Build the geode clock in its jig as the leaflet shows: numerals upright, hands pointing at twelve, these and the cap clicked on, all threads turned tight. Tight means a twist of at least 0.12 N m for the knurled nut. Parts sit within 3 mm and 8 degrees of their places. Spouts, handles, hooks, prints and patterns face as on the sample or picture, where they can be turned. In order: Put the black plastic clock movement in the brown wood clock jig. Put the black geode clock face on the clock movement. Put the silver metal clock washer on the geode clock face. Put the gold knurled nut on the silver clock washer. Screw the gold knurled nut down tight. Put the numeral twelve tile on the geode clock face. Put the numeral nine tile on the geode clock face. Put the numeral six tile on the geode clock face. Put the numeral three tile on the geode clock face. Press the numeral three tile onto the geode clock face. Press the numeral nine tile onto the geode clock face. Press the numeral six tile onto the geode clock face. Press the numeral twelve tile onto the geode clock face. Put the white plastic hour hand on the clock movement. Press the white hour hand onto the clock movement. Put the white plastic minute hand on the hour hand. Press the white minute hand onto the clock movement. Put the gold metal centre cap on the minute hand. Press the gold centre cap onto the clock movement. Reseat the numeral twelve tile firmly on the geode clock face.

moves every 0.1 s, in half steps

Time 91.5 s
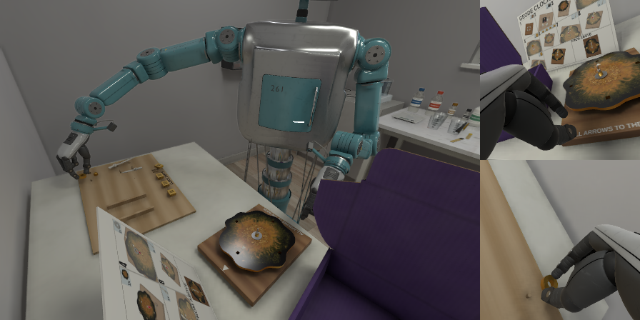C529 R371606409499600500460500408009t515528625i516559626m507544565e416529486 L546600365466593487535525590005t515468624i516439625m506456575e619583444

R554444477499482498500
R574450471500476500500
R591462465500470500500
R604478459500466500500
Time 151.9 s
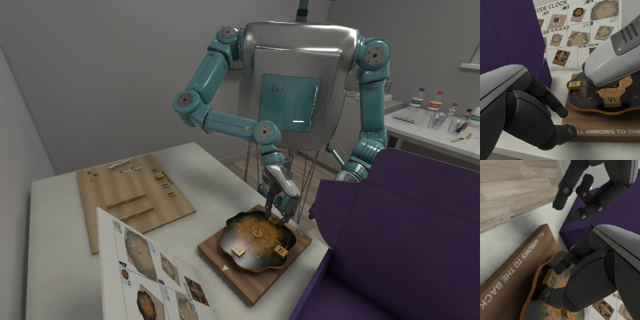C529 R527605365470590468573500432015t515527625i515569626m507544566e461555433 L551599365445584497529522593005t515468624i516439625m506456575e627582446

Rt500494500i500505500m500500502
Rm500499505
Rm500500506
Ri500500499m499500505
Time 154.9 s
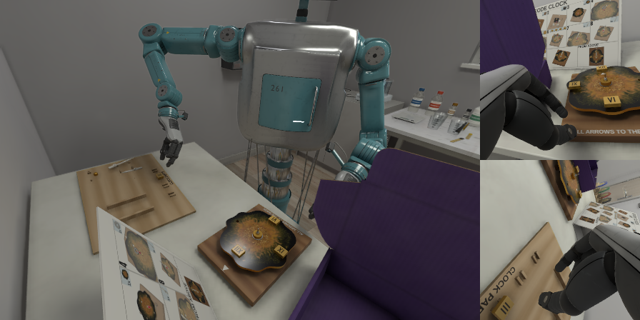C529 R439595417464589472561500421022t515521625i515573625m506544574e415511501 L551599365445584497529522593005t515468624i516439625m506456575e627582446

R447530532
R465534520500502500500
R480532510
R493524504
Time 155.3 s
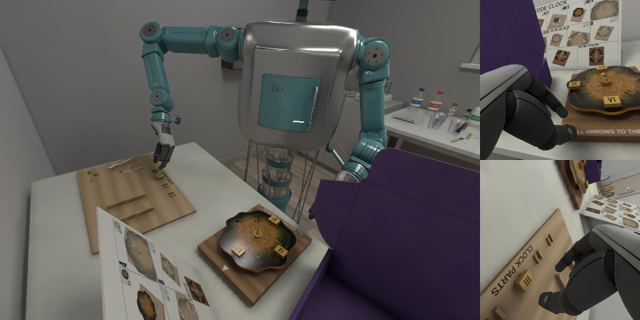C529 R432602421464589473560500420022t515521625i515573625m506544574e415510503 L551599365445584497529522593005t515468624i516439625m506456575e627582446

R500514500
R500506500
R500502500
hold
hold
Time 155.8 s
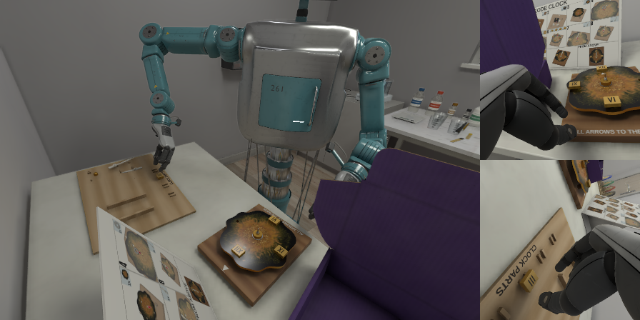C529 R432603421464589473560500420022t515521625i515573625m506544574e415511502 L551599365445584497529522593005t515468624i516439625m506456575e627582446

R500506500
R501512502500502500500
R503520501
R502526499
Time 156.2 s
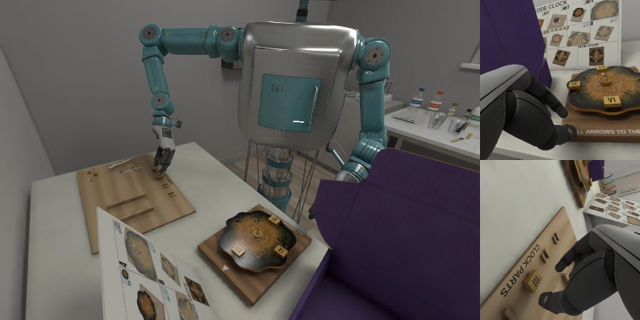C529 R432605421463589473559500419022t515521625i515573625m506544574e415512501 L551599365445584497529522593005t515468624i516439625m506456575e627582446

R500528500
R500528500
R500522500
R501516502
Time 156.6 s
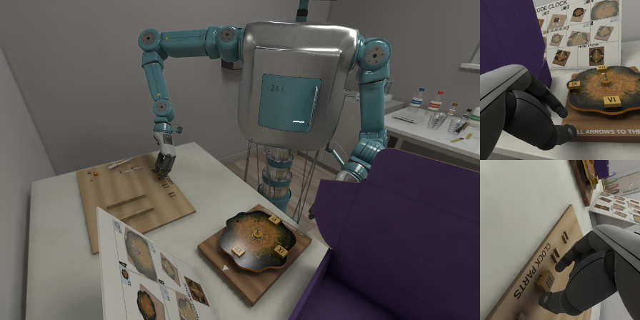C529 R432611421463589473559500420022t515521625i515573625m506544574e415516499 L551599365445584497529522593005t515468624i516439625m506456575e627582446

R501508502
hold
hold
Rt500504499i500498500
Rt500506499i500496500
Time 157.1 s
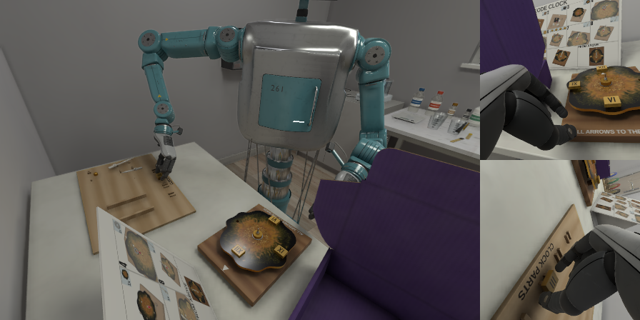C529 R432612421463589473559500420020t515523624i515572625m506544574e415516499 L551599365445584497529522593005t515468624i516439625m506456575e627582446

Rt500505500
Rt500503500i500496500
Rt500503500i500496500
Rt500501500i500496500
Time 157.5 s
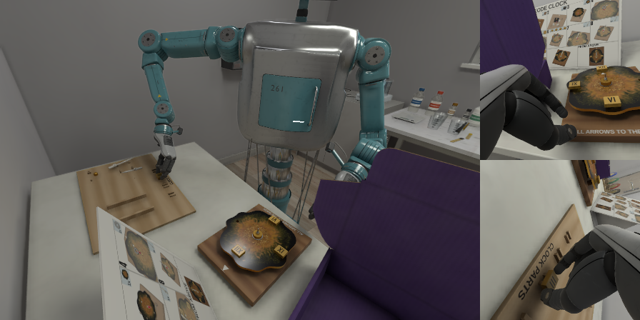C529 R432612421463589473559500419013t515527624i516567625m506544574e415516499 L551599365445584497529522593005t515468624i516439625m506456575e627582446

Rt500499500i500496500
Ri500496500
Rt500502500i500499500
Rt500507499i500497499m500500498
Rm500500497
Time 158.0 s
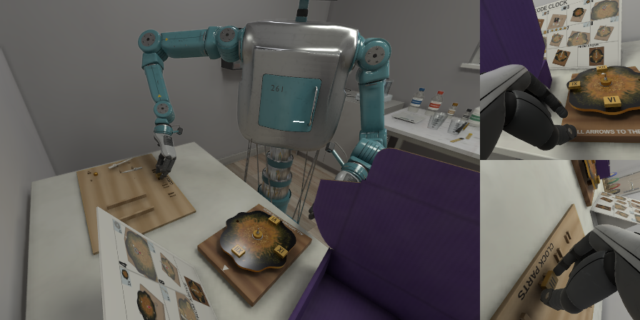C529 R432612421463589473559500420013t515527624i515565625m506544574e415516499 L551599365445584497529522593005t515468624i516439625m506456575e627582446

Rt500507499i500495499m500500497
Rm500500497
Rt501505499m500500497
Rm500500497
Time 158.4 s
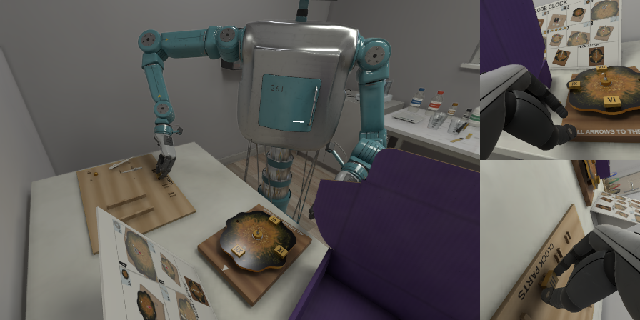C529 R432612421463589473559500420011t515528625i515565625m506544569e415516499 L551599365445584497529522593005t515468624i516439625m506456575e627582446

hold
Rm500500498
R500492500
R502480499
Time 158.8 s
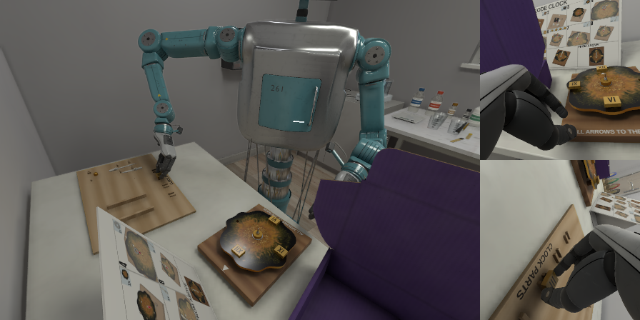C529 R432611421463589473559500419012t516528624i515565625m506544567e415516499 L551599365445584497529522593005t515468624i516439625m506456575e627582446

R502464496
R509454492
R520448483
R535446470500498500500
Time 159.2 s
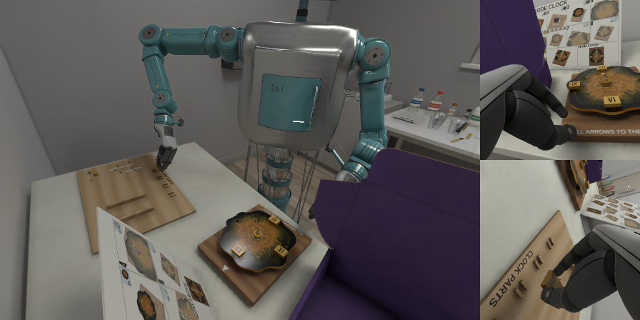C529 R435601419463589473559500420011t516528624i515565625m506544567e415512501 L551599365445584497529522593005t515468624i516439625m506456575e627582446

R553452456500494500500
R570464445500494500500
R582480432500494500500
R590490425500494500500
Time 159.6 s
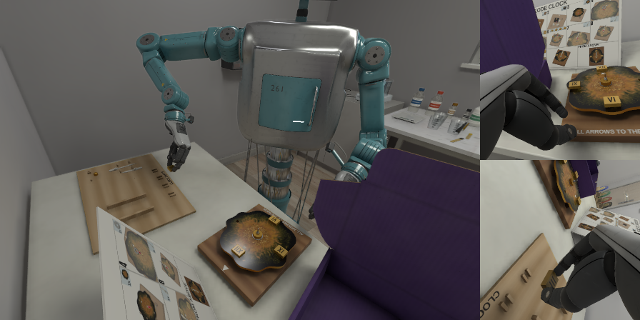C529 R451594406465589472563500422011t516528624i515565625m506544567e414519494 L551599365446584497529522593005t515468624i516439625m506456575e627582446

R595496422500492500500e509568404
R595500422500492500500
R595500422499494498500
R596500424499494498500t499505499
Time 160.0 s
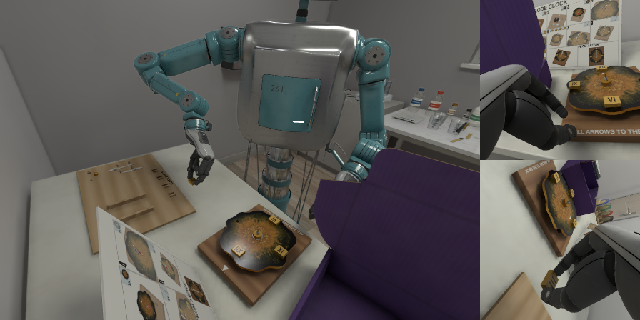C529 R471594389467589470567500426011t516528624i515565625m506544567e418533472 L551599365446584497529522593005t515468624i516439625m506456575e626582446

R596500424500492500500
R593500423500492500500e558536398
R591502427500494500500e561526406
R584504431500494500500
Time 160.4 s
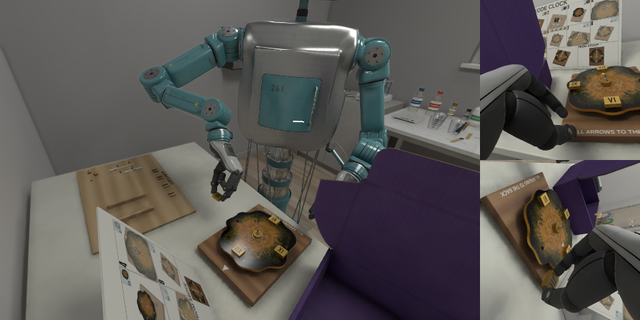C529 R491595373468589469571501429011t515528624i515565625m506544567e430541450 L551599365446584497529522593005t515468624i516439625m506456575e626582446

R570512443499494498500
R554522455497496499500
R536530472
R522530483500498500500
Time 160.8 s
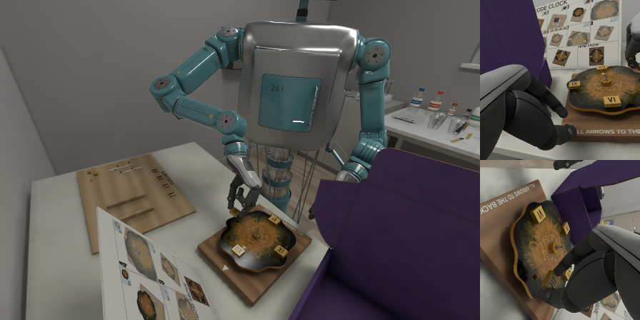C529 R502599364468589468572500431011t515528624i515565625m506544567e441546440 L551599365445584497529522593005t515468624i516439625m506456575e626582446

R509526492
R503520498
R500510500
hold
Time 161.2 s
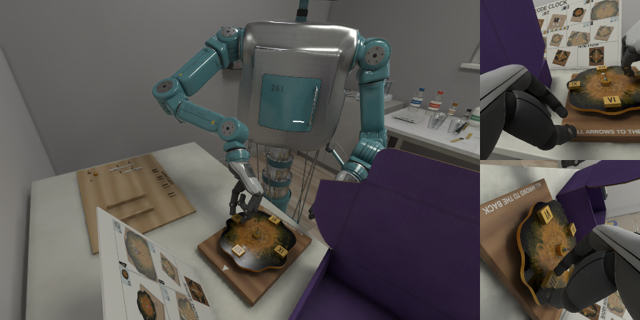C529 R503603364469589468573501431011t515528624i515565625m506544567e443548439 L551599365445584497529522593005t515468624i516439625m506456575e626582446

hold
hold
R501500502501500497500
R502500503
R501502502501500497500
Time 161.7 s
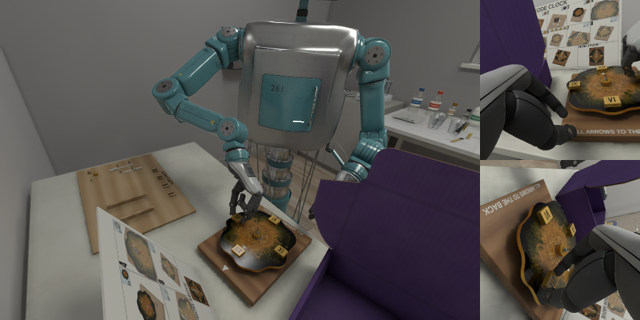C529 R503603364470590468573500431011t515528624i515565625m506544567e443548440 L551599365445584497529522593005t515468624i516439625m506456575e627582446

R500504500
R500506500
R500506500
R501506502
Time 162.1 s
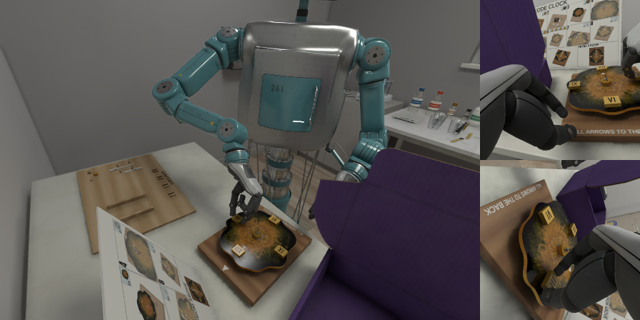C529 R503604364470590468573499431011t515528624i515565625m506544567e443549440 L551599365445584497529522593005t515468624i516439625m506456575e627582446

hold
hold
hold
Rt501503499i501498499
Rt501500500i500499500
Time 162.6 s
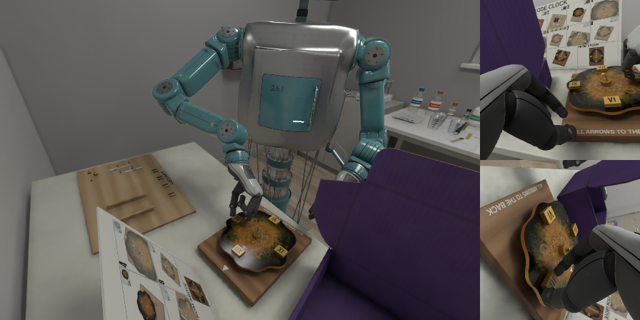C529 R503604364470590468573499431012t515528624i515565625m506544567e443549440 L551599365445584497529522593005t515468624i516439625m506456575e627582446

Rt500499500i500501500
Rt500498500i500502500
Rt500498500i500502500
Rt500497500i500503500
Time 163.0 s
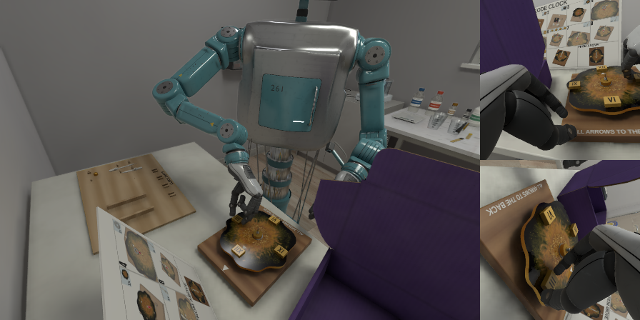C529 R503604364470590468573499431015t515526624i515567625m506544567e443549440 L551599365445584497529522593005t515468624i516439625m506456575e627582446

Ri500503500m500500502
Rm500500505
Ri500501500m500500505
Rm500500505
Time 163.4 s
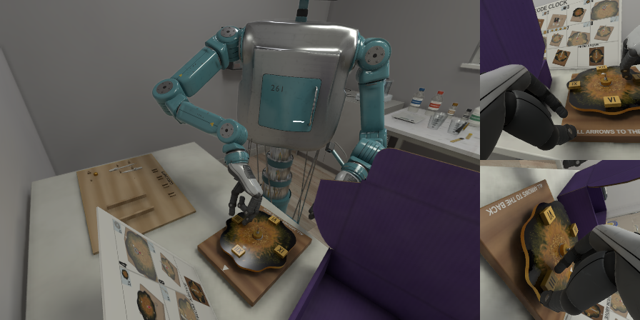C529 R503604364470590468573499431018t515524624i515570625m506544571e443549440 L551599365445584497529522593005t515468624i516439625m506456575e627582446

Rm500500502
Rm500500502
R500498500
R500490500
R500484500m500500501
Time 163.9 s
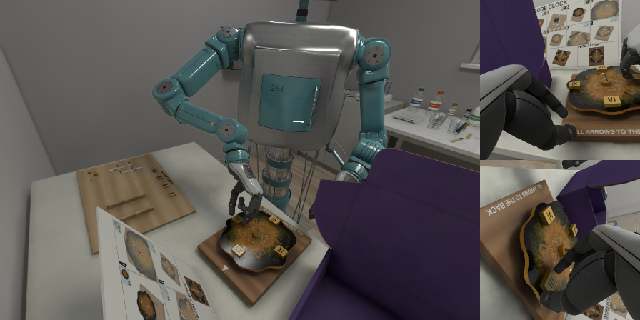C529 R503603364470590468573499431018t515524624i515570626m506543574e443549440 L551599365445584497529522593005t515468624i516439625m506456575e627582446

R500484500
R499488498
hold
R500498500
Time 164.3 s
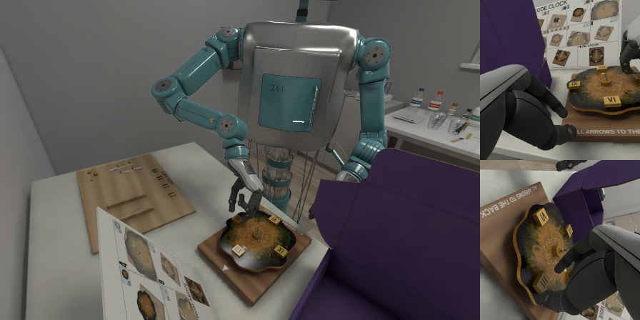C529 R503601364470590468573499431018t515524624i515570626m506543574e442547440 L551599365445584497529522593005t515468624i516439625m506456575e627582446

hold
hold
R500500500502500499500t500505500i500495500 L500494500t500496500i500503500
R499500498504502495500 L498490501
R498500497507506493500t500505500i500494500 L497484502499500498500t500496500
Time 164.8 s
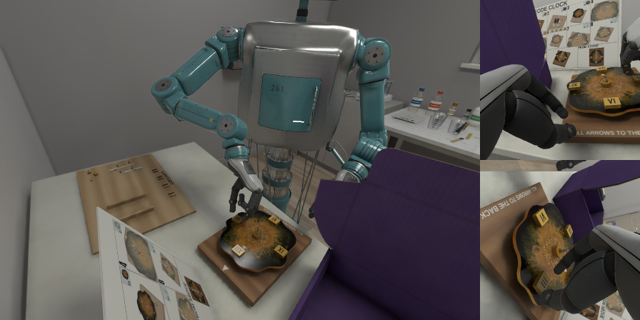C529 R503601364472591469572499431013t515527624i515567626m506543574e442547440 L551598365445584497529522593002t515465624i516441625m506456575e626582445

R498500497509510492500t500505500i500494500 L489482505498502497500t500496500i500503500
R498498497511514488500t500504500i500494500 L474486507499504491500i500503500
R498500497515518483500t500504500i500494500 L458494508497506485500t500496500i500503500
R495500496519522478500t500505500i501494500 L441498512498508478500t500496500i500504500
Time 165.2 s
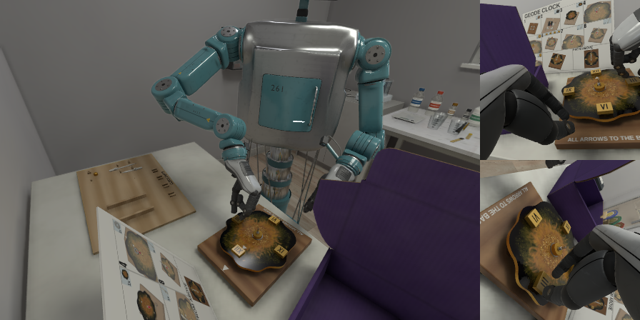C529 R503601364478595480565499424005t515532625i515560626m506543574e443547439 L546596366451587497533521592000t515461624i516444625m506456574e622582443

R494500494519524474500t500505500i501494500 L429498512496512472500t500496500
R491502494519526471500t500505500i501494500 L421496506493516464500t500497500i500504500e442490433
R491502494518528469500t500505500i501494500e495500503 L419498496489518457500t500499500i500502500e449474407
R491502494518528469500t500505500 L428498480487518454500t501494498i501506498m500500499e454456392
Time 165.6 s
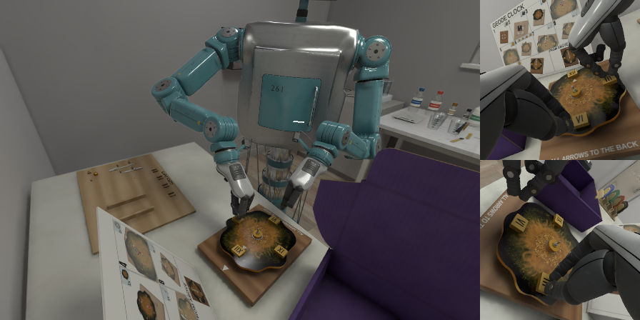C529 R502601363496600497549499413000t515537625i517554626m506543574e443547439 L531596367475597497547516587000t515459625i516446626m506456574e610580429

R492502495516526470500t500505500i500497499 L442498466485518455500t501489496i502511496m500500497e453444395
R493502497511522474500t500502499i500497499 L460498450483518456500i502510496e451444413
R494504499508520476500t500505499i500496499m500500499 L476500437483518459500t500496499i500503499m500500497
R494504499507516481500t500504499i500499500 L490502433483516463500t500497499i500503499m500500497
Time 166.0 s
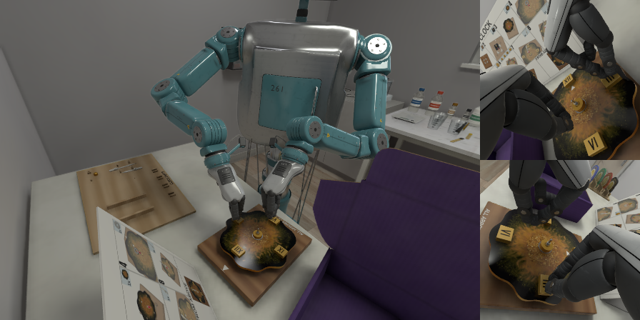C529 R501602363517598506533500406000t515539625i517550625m506543574e442549441 L523596357507599486562507578000t515458624i517447625m506456572e599569410

R496502498505512485500t500505499i500498500 L503506434485514469500i500503499m500500497
R499502498503508491500t501506498i501496499m500500498 L509512440486512475500i501503499m500500497
R500502500501504494500m500500497 L511518450491508482500t501497499
R500500500m500500497 L508522468493506490500
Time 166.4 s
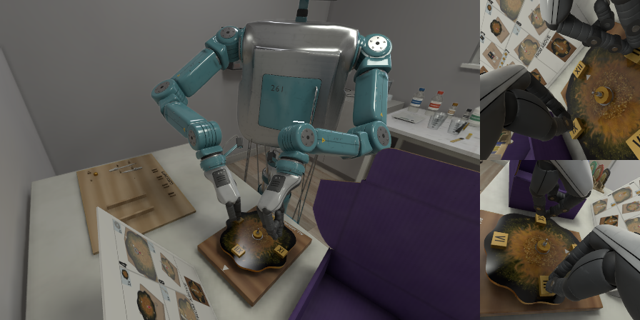C529 R501602363525597507527500404000t515541625i517552626m506543572e441550443 L525598343524594476569501572000t515458624i517447626m506456568e595562404

Rm500500497 L504522483496504493500
R500500500500500500500 L503520493i500503499
Rm500500498 L501514497
R500506500t500504498 L500514500
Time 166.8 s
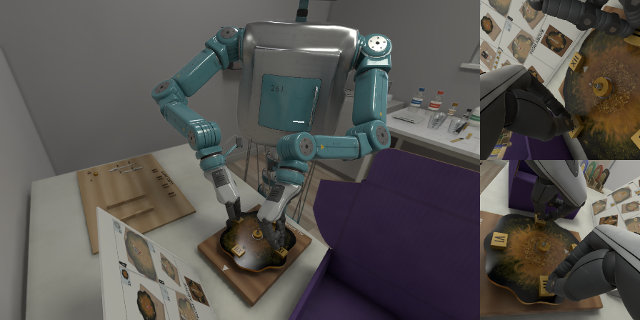C529 R501602363525597507527500404000t515540625i517551626m506543569e441550443 L526602341527593473570500571000t515458624i517447625m506456568e594562404

R498514501 L499516503
R499518503i500496499 L499516503
R499522503t501508497i502492497 L501522502t502493497i502507497
R498526501t501513496i502487495m500501498 L503526501t503492497i502509497
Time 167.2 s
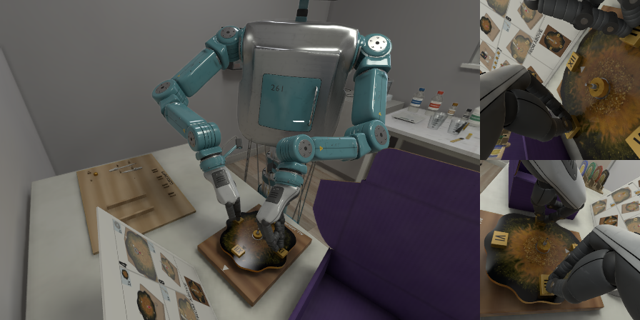C529 R501603363525597506527499404000t515540624i517550625m506543568e442550443 L525603341526592472571501571000t512458624i517446626m506456568e594562405

R497530502m500500497 L504528502t504491497i502510497m500500498
R498534504t501511497i501492497m500500497 L506532501t504489497i502511496
R498538504t500509498i500494498m500500499 L504534500t504488497i501513495m500499497
Rt500508498m500500501 L506534501t505489496i502514494
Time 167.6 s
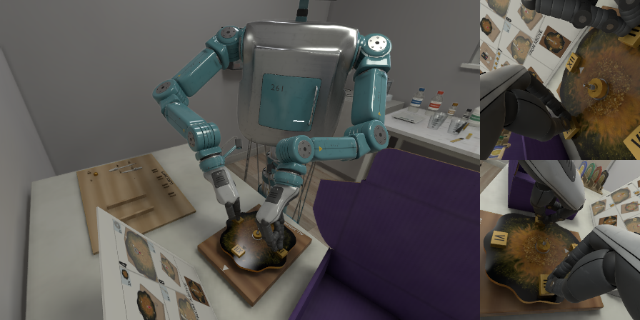C529 R501603363526596505527498404000t516540624i518550625m507544565e442551443 L525603341526592471571502571000t511455623i517447626m506456566e594563405

R498540504i500495498m500500502 L506536501
Rt501513495i502488495m500500501 L507534500
Rt501510497i502490497m500501499 Lm500500498
Rt500506499i501496499m500501500 Lt506490497
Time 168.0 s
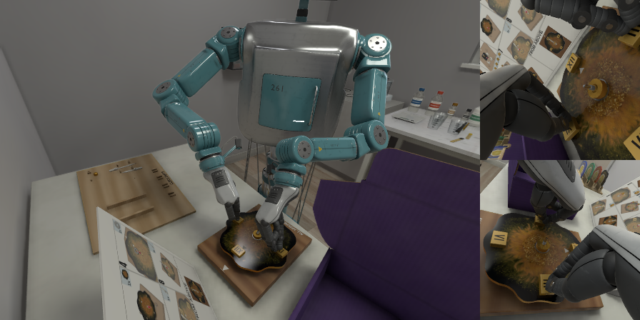C529 R501603363526596505527498404000t516540624i517550625m506544566e442551443 L525604341525592471571503571000t510455622i517448625m506455564e594563405

Rt500507498i501495498m500500501
Rt500514495i502487495m500499500 Li501512495
R499542503m500500498 L507538503
R499544503m500500497 L508540502
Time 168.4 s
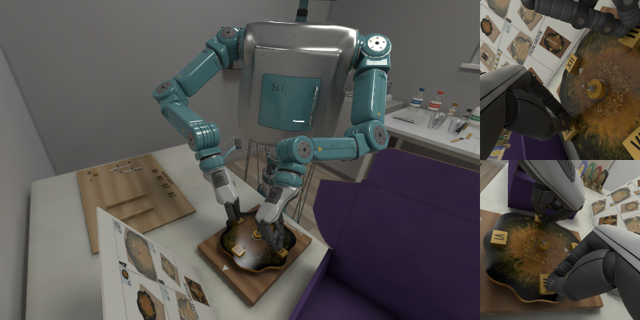C529 R500603363526596506527498404000t516542624i518551626m506544566e442551443 L525604341525592471571503571000t509454622i517448625m506455563e594563405

R499546503i501486494 L508542502
R499548503m500501498 L508544502
hold
hold
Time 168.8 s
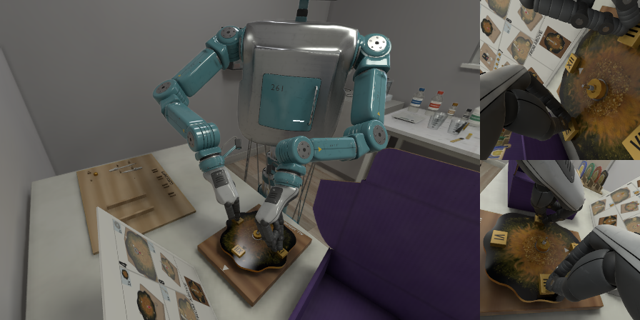C529 R501603363526596505527498404000t516542624i517551625m506545563e442551443 L525604341525592470571503571000t509454623i517448625m506455563e594563405

L508544502
hold
R499546503 L508542502
R501534502 L507530500
R501522502 L507516500
R502508499 L506502498
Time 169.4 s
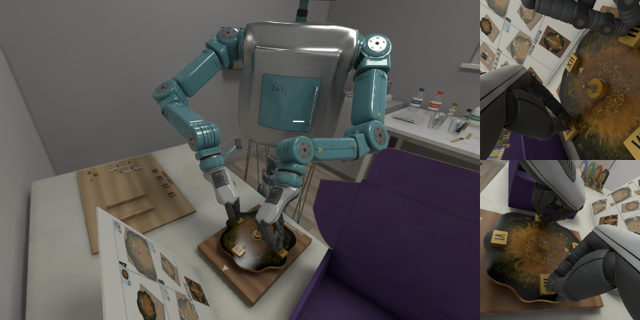C529 R501603363525597506527499404000t516542624i517551625m506545563e442551443 L525604341526592472571502571000t510454623i517448625m506455563e594563405

R502496499 L506490498
R502494499 L503482498
L500478500
L498476504501496502500
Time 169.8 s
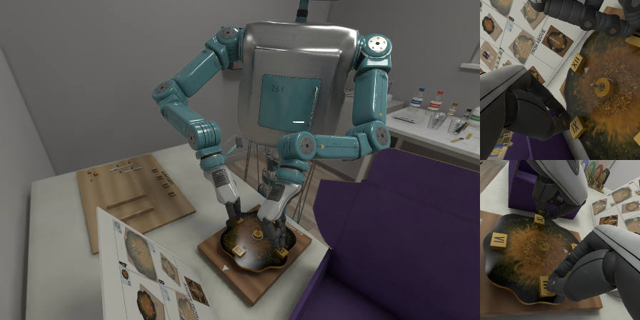C529 R501602363525597507527500404000t515542624i517551625m506545563e441550443 L526600341527593473570500571000t511455623i517448625m506455563e594562404

L497476507503492505500
L497480514507486507500
L495488522509480511500
Rt502510497i502489496m500500498 L493494530513472516500t505493498i501509497m500499499e492508510
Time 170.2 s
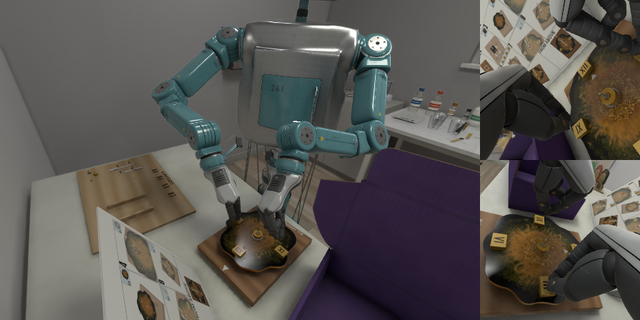C529 R501602363525597507527500404000t515542624i517551625m506545563e441550443 L525596344524595480563501578000t511455623i517448625m506455563e593562405

Rt501503499i501496499m500500499 L494498535516466521500t505500500i501502500
Ri501497499m500499502 L496500538516460528500t504500500i501502500m500500502
Rt501503499m500499504 L498502542515454531500i501502499m500501504
Rm500499504 L504502540513452532500m500501505
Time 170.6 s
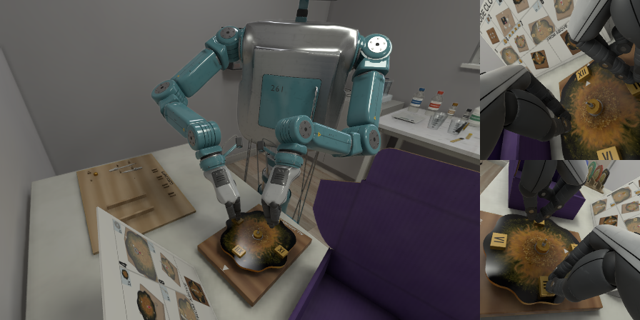C529 R501602363525597507527500404000t515540624i517550625m506544564e441550443 L523596353508600496538501593000t512457624i517447626m506455564e592567410

R500500500t500501499i500500499m500499504 L508502538512452533500t503498499m500501503e510530534
R500494500t500501499i500501500m500499505 L513502535507452533500m500501502e522526531
R500488500m500500505 L517502530503452534500e530524528
R502482499500498500500t500504499i500501500 L517502527502456532500t503499499m500500501e530522528
